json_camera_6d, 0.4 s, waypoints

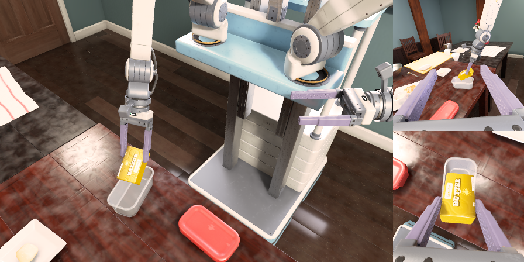R -180 69 831, -13 94 33, -95 -21 24, 60. L 227 -52 627, -100 1 10, 6 -66 74, 80. Camera 766, -1 -72 -69
{"right": {"position": [-0.180, 0.069, 0.831], "rotation": [-0.298, 0.283, -0.912, -0.946, -0.214, 0.243], "gripper": 0.060}, "left": {"position": [0.227, -0.052, 0.627], "rotation": [-0.076, -0.748, -0.660, 0.064, -0.664, 0.745], "gripper": 0.080}}

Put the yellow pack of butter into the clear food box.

{"right": {"position": [-0.192, 0.122, 0.843], "rotation": [-0.299, 0.307, -0.904, -0.946, -0.219, 0.239], "gripper": 0.057}, "left": {"position": [0.227, -0.052, 0.627], "rotation": [-0.076, -0.748, -0.660, 0.064, -0.664, 0.745], "gripper": 0.080}}
